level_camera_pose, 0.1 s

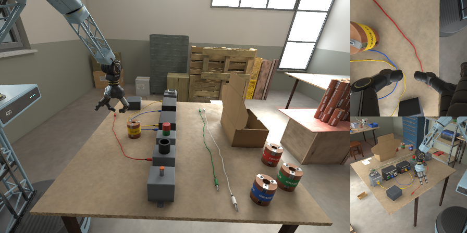R -346 473 947, -2 100 4, -97 -2 23, 25, tips 0 -25 158, 30 124 157, 0 23 160, -30 125 157. Base. Camera 1360, 2 46 89, 100 -4 0
R413618487498600504403498523025t500500500i500500500m500500500r500500500 B500500500

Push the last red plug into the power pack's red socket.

R406622501499600501400499497024r500499500
